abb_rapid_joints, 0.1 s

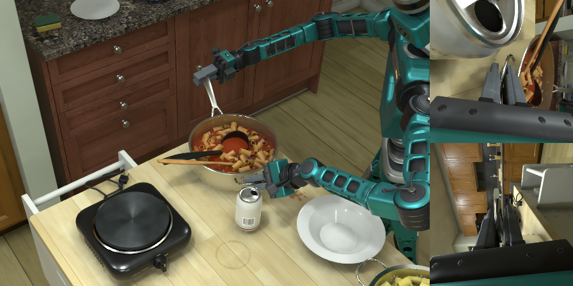R joints 59 35 -70 76 -12 7 -23, 666 -69 130, 71 70 -5, 8 -16 -98, 13. L joints 95 85 -121 127 -157 27 124, 461 297 65, 77 -26 -59, 33 -62 71, 11. Torso joints 249. Camera 417 1428 1241, 9 -73 -67, -99 -15 2
T_ROB_R: MoveAbsJ [59.0,34.5,-69.8,76.2,-11.8,6.8,-23.0], vmax, fine, tool0;
T_ROB_R: g_MoveTo 13.1;
T_ROB_L: MoveAbsJ [95.1,85.4,-120.9,127.0,-156.7,27.4,124.0], vmax, fine, tool0;
T_ROB_L: g_MoveTo 11.4;
Set_torso [248.6];

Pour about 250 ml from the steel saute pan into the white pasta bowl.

T_ROB_R: MoveAbsJ [58.8,34.7,-69.6,76.2,-11.5,7.1,-22.6], vmax, fine, tool0;
T_ROB_R: g_MoveTo 0.5;
T_ROB_L: MoveAbsJ [95.1,85.5,-120.8,127.2,-156.8,27.5,124.2], vmax, fine, tool0;
T_ROB_L: g_MoveTo 0.0;
